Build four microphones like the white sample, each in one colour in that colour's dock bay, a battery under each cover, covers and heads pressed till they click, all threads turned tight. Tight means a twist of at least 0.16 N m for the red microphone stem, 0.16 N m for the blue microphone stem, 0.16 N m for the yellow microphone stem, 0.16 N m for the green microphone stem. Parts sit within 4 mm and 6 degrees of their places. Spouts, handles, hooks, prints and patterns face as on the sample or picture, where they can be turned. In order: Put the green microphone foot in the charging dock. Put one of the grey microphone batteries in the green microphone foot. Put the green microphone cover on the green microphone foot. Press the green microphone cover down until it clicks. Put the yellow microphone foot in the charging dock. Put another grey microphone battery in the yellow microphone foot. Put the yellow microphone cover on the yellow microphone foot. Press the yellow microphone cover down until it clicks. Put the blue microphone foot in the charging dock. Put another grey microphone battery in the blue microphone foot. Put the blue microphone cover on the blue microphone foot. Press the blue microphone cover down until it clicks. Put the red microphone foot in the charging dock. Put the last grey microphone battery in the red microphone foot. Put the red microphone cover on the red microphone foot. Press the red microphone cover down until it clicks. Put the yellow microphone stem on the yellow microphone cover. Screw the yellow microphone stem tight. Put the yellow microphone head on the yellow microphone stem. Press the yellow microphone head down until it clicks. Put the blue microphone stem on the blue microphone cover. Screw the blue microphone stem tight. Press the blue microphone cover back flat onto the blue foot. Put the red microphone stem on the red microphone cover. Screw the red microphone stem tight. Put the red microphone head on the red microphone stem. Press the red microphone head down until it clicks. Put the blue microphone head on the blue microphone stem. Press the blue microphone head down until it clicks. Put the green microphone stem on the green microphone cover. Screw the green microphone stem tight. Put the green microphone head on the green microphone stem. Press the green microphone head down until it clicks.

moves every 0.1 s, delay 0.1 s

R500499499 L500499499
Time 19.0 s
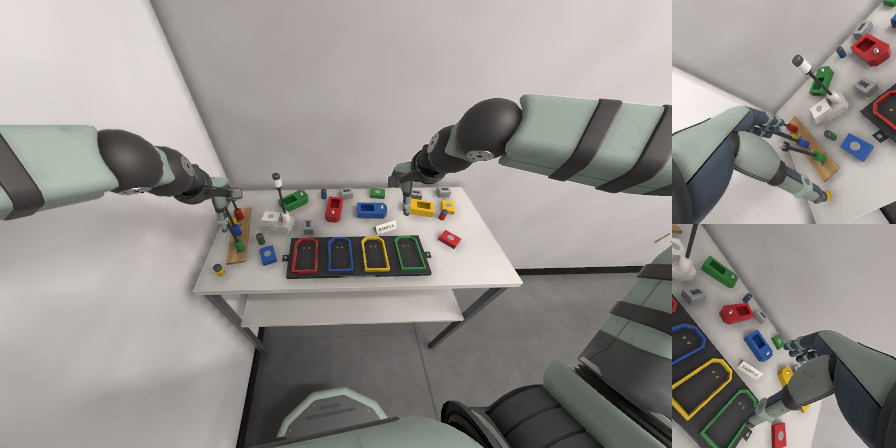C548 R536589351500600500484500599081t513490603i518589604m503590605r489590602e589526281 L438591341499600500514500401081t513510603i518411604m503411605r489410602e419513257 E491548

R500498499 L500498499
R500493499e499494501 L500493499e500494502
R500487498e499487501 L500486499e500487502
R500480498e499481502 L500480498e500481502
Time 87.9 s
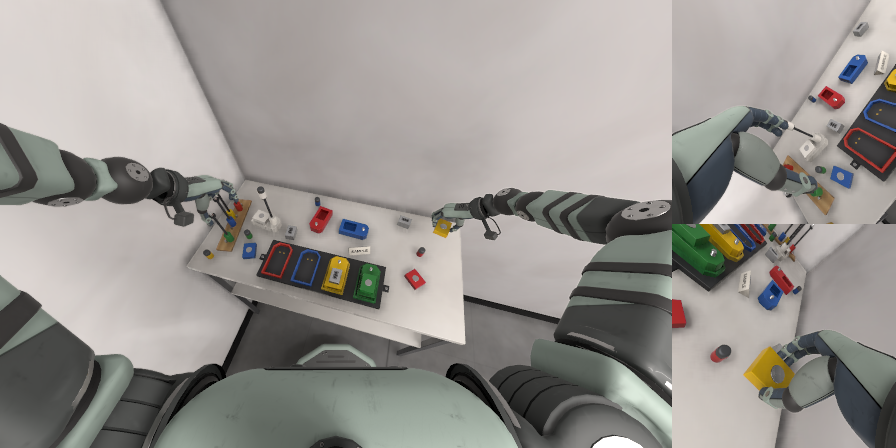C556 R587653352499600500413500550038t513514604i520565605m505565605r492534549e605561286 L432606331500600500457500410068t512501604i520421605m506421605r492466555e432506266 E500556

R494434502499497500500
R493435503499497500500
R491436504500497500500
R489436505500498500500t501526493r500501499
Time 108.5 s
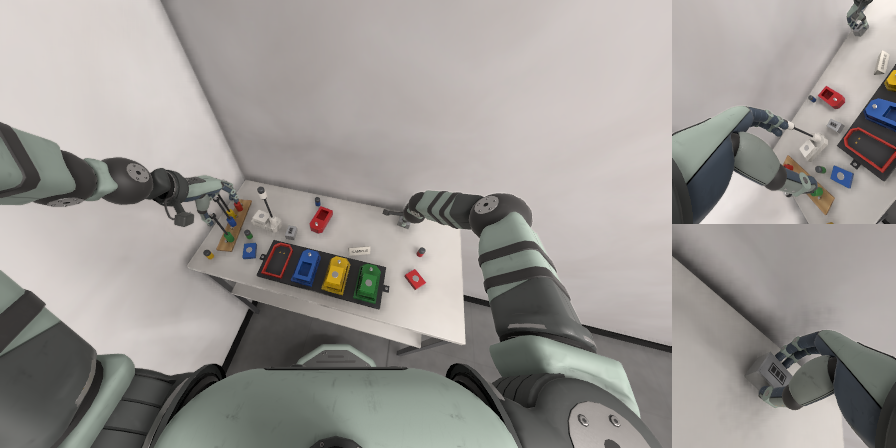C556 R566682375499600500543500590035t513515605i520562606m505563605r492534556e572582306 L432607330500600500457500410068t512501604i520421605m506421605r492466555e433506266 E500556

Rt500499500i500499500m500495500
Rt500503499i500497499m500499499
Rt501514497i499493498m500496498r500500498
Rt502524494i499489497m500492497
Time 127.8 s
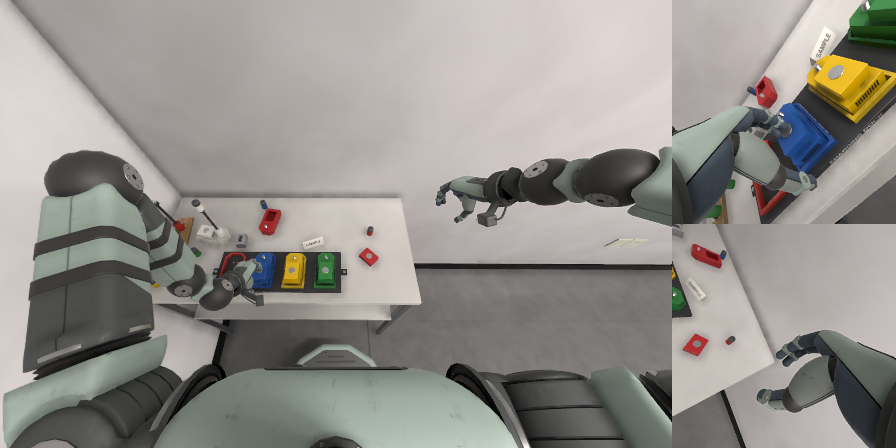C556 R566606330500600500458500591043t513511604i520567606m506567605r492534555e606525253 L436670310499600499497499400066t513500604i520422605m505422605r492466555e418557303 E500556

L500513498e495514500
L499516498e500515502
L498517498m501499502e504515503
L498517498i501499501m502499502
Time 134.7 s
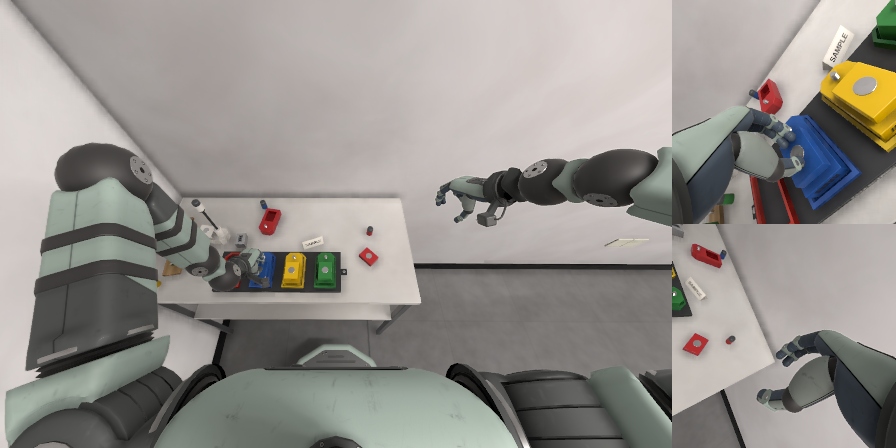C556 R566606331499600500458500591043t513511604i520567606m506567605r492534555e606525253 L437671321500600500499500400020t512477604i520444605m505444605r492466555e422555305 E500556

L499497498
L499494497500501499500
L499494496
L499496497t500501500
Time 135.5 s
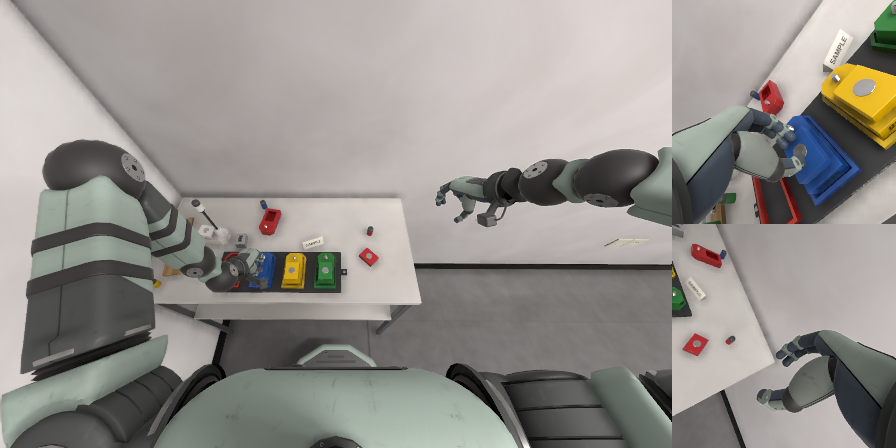C556 R566607330500600500458500591043t513511604i520567606m506567605r492534555e606525253 L437669320500600499499499400020t513477604i520444605m505444605r492466555e421553303 E500556

L502481506500489500500t500508500i500492500m500492500
L506477516500483500500t500510500i500490500m500490500
L509478526500478501500t500512500i500489500m500489500
L511481535500473501500t500512500i500489500m500489500
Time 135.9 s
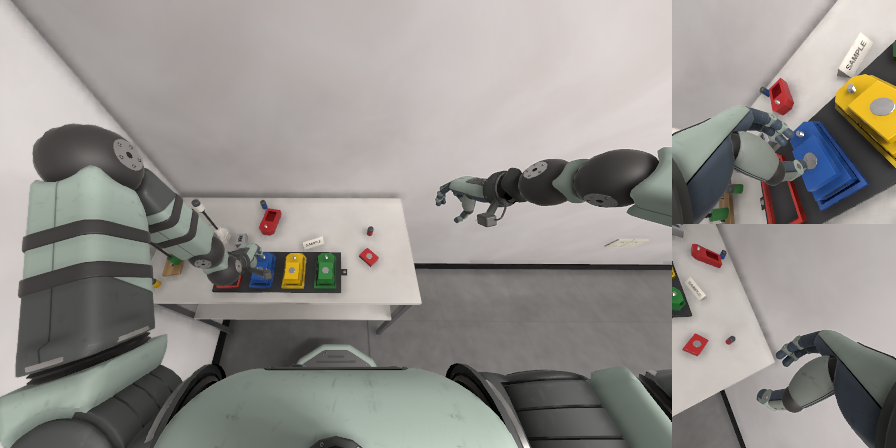C556 R566606330500600500458500591043t513511604i520567606m506567605r492534555e606525253 L438663323501600499512499401034t513483604i520437605m505437605r492466555e427546303 E500556

L513485543500469501500t500512500i500488500m500489500
L512492541500469501500t500512500i500488500m500488500
L510502531501474500500
L505508518501483500500
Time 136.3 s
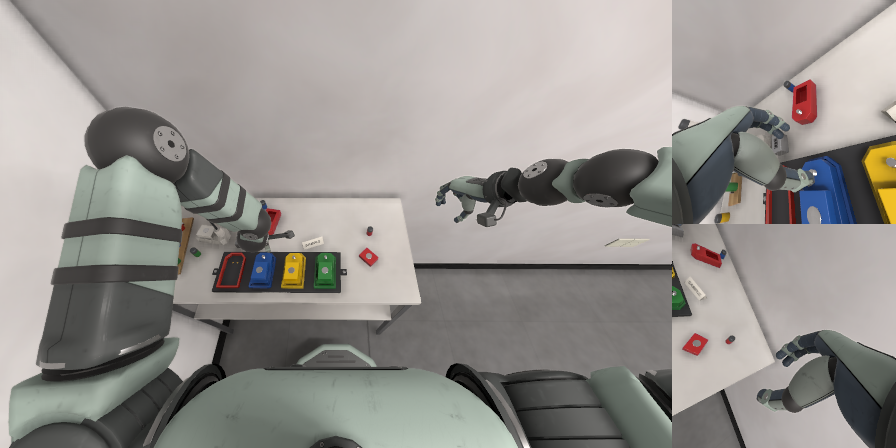C556 R566607330499600500458500591043t513511604i520567606m506567605r492534555e606525253 L443657340499600499550499414061t512497605i520423605m506424605r492466555e443544304 E500556

L501506507500492500500
hold
hold
hold
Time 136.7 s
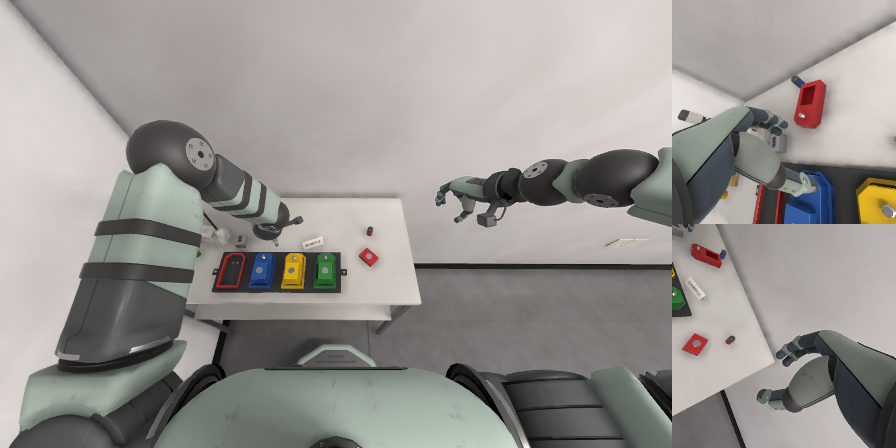C556 R566607330500600500458500591043t513511604i520567606m506567605r492534555e606525252 L444659345499600499563499423071t512502604i520419605m506419605r492466555e447548306 E500556

B501503500
B504515500
B509530499
B513542498
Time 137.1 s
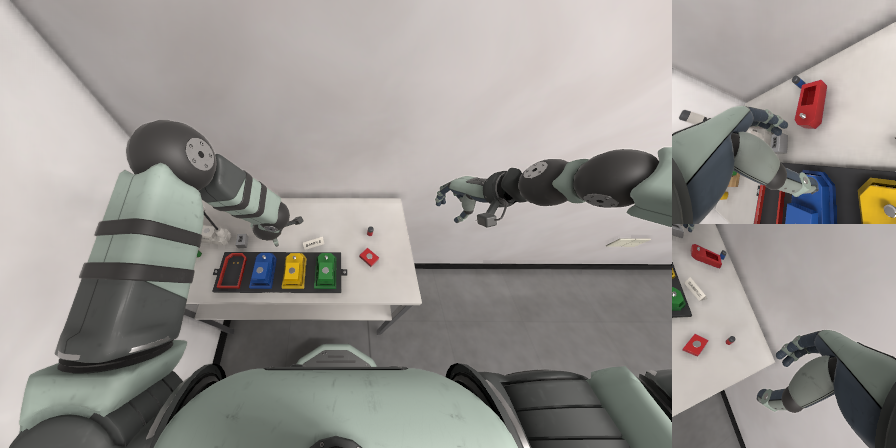C556 R565607330499600500458500591043t513511604i520567606m506567605r492534555e604525253 L444659345499600499563500422071t512502604i520419605m506419605r492466555e445548306 E500556

B514544498
B512537499
B507521500
hold
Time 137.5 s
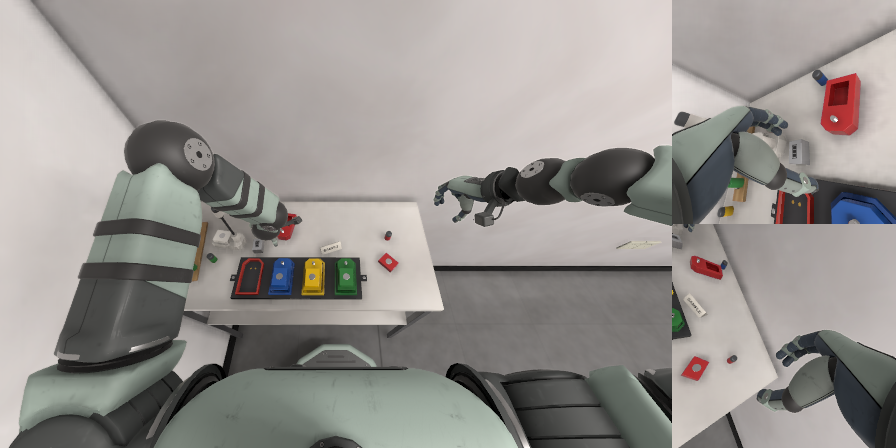C557 R566606330501600500458501591043t513511604i520567606m506567605r492534555e608525252 L445660344500600499563499423071t512502604i520419605m506419605r492466555e450548305 E500556

L511495496
L508496497501500501500
hold
hold
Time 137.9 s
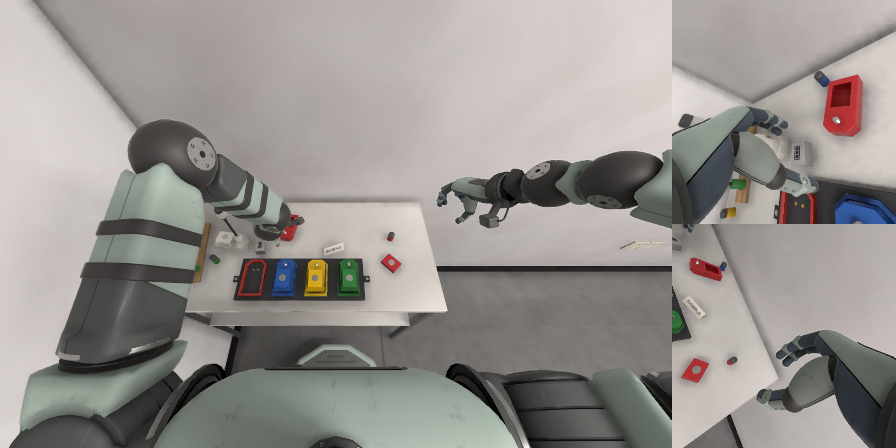C556 R566607330499600500458499591043t513511604i520567606m506567605r492534555e605525252 L444658345499600499563500422071t512502604i520419605m506419605r492466555e446548306 E500556

hold
hold
hold
hold
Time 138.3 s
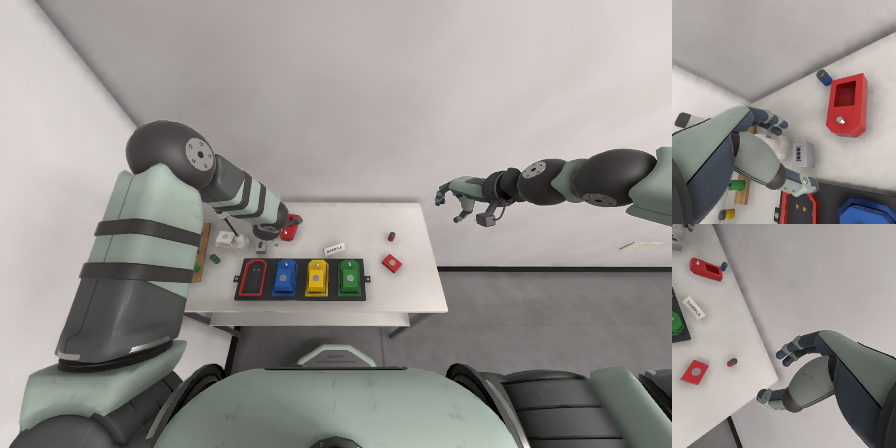C557 R566606330500600500458500591043t513511604i520567606m506567605r492534555e607525252 L445660345500600499563500422071t512502604i520419605m506419605r492466555e449548305 E500556

hold
L502503509500493500500
L504507520500485500500
L509511531500477500500
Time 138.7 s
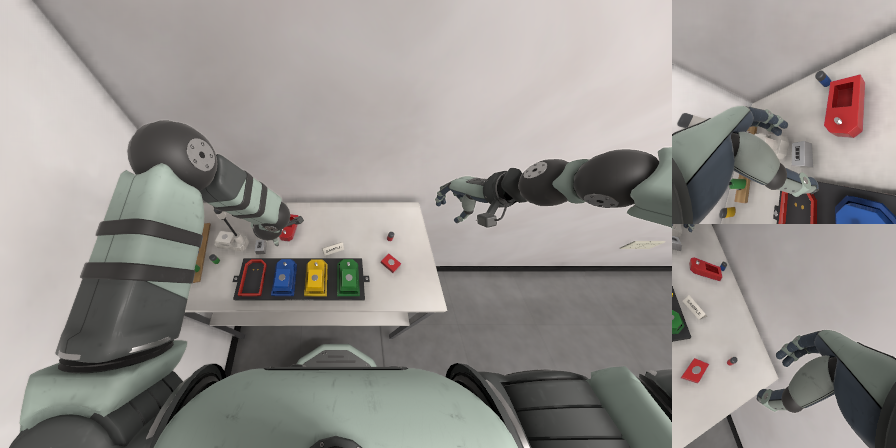C556 R566607330499600500458500591043t513511604i520567606m506567605r492534555e606525253 L445659346499600500566500424071t512502604i520419605m506419605r492466555e448549307 E500556

L512513536500473500500e531542506
L513514533500474500500e535545502
L511512527500478500500e534545498
L508511524501480500500e530552494
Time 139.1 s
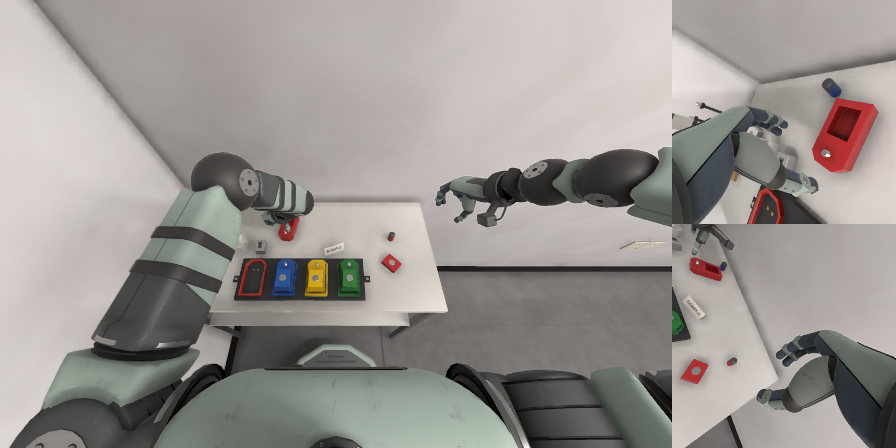C556 R566607330500600500458500591043t513511604i520567606m506567605r492534555e606525252 L449665359499600498588500452071t512502604i520419605m506419605r492466555e459564308 E500556

L505513519501482500500e524559490
L501515515501484500500e516566486
L504512509501489500500e508558485
L506506503501495499500e503535489
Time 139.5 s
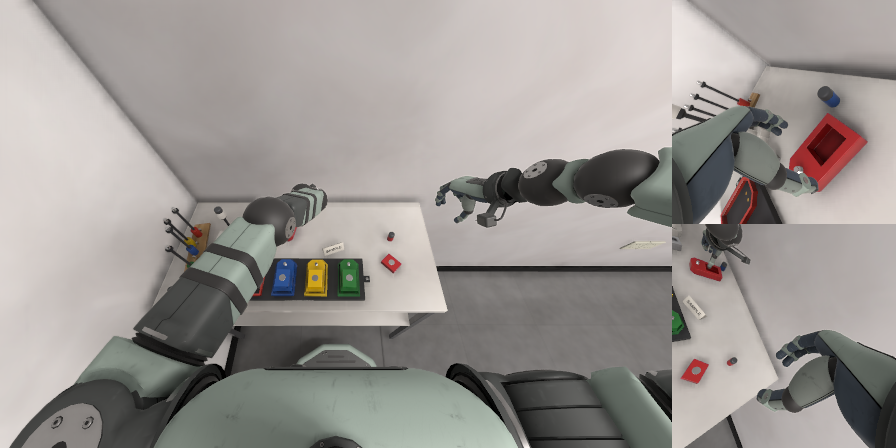C556 R566607330499600500458500591043t513511604i520567606m506567605r492534555e606525252 L451671368499600499597501477071t512502604i520419605m506419605r492466555e469587305 E500556

hold
hold
L498498498500500500500
hold
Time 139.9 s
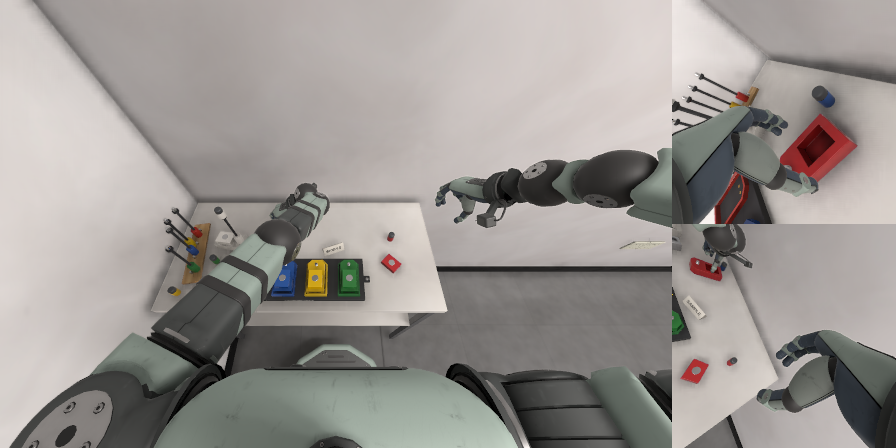C556 R566607330499600500458500591043t513511604i520567606m506567605r492534555e606525252 L453673370499600499598501482071t512502604i520419605m506419605r492466555e470595302 E500556

L498499498
hold
L498500498
L497507497
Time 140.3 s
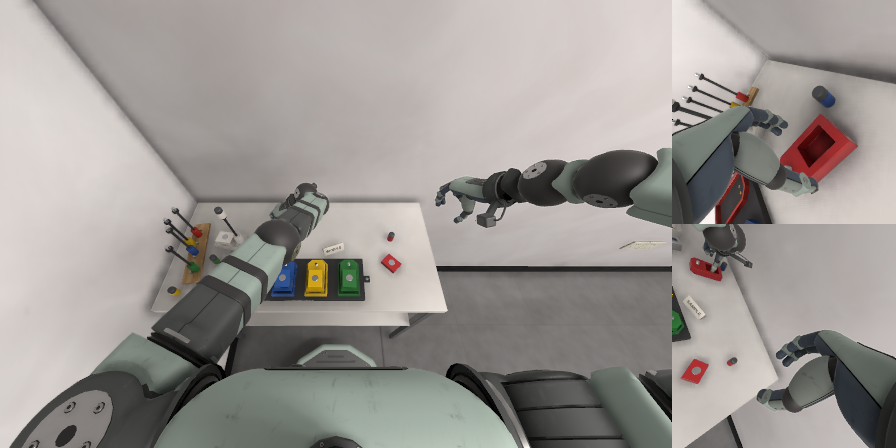C556 R566607330499600500458500591043t513511604i520567606m506567605r492534555e606525252 L452673370499600499598501482071t512502604i520419605m506419605r492466555e470595302 E500556

L495516496501500500500
L496522496
L497522498
L499515497
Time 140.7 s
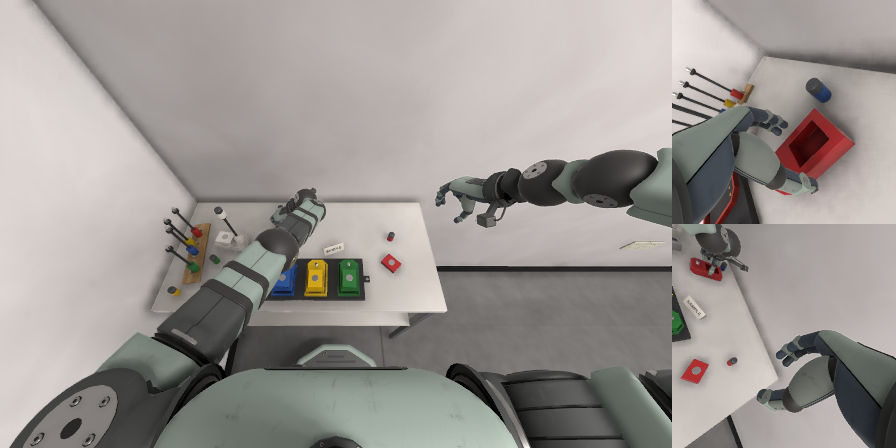C556 R566607330499600500458500591043t513511604i520567606m506567605r492534555e606525252 L451680370499600500598501482071t512502604i520419605m506419605r492466555e468601300 E500556

hold
hold
L499498498
hold
